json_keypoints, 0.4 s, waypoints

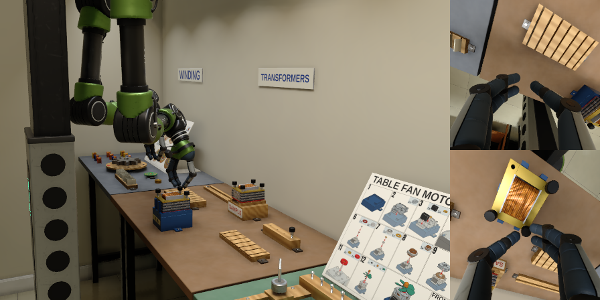R 306 30 958, -5 4 -100, -55 83 6, 16, tips 0 -16 145, 12 16 146, -12 17 146. L 306 321 1000, -5 -1 -100, 35 -94 -1, 17, tips 0 17 146, 12 -16 147, -12 -16 147. Base. Camera -216 -1375 1340, 44 88 -17, 90 -44 2
{"right": {"points": [311.6, 24.7, 1078.2, 315.8, 14.9, 957.3, 296.2, 44.7, 959.5], "thumb": [0.0, -16.5, 144.6], "index": [11.5, 16.0, 145.6], "middle": [-11.5, 16.7, 146.4]}, "left": {"points": [311.8, 321.8, 1120.3, 312.0, 303.6, 1000.3, 299.1, 337.8, 1000.7], "thumb": [0.0, 17.3, 145.6], "index": [11.5, -16.2, 146.5], "middle": [-11.5, -16.4, 146.5]}, "base": [0.0, 0.0, 0.000]}

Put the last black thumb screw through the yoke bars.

{"right": {"points": [342.7, -20.7, 1100.1, 351.1, -29.7, 979.2, 321.6, -5.4, 981.4], "thumb": [0.0, -17.5, 145.6], "index": [11.5, 17.7, 146.4], "middle": [-11.5, 16.9, 146.3]}, "left": {"points": [311.6, 321.6, 1120.4, 311.9, 303.2, 1000.4, 298.8, 337.9, 1000.8], "thumb": [0.0, 17.6, 145.7], "index": [11.5, -16.6, 146.7], "middle": [-11.5, -16.8, 146.7]}}
